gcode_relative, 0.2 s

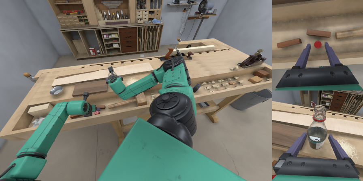R 516 -415 1024, 70 -52 -50, -60 -80 0, 80. L 508 -175 905, 31 -30 -90, -71 -71 -1, 50. Camera 96 -69 1484, 35 -55 -76, -84 -54 0

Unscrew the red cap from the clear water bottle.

T1 G91 G1 X-22.2 Y16.7 Z27.6
T2 G91 G1 X-1.5 Y2.9 Z40.3 A-5.7 B-5.3 C0.3 S50.2
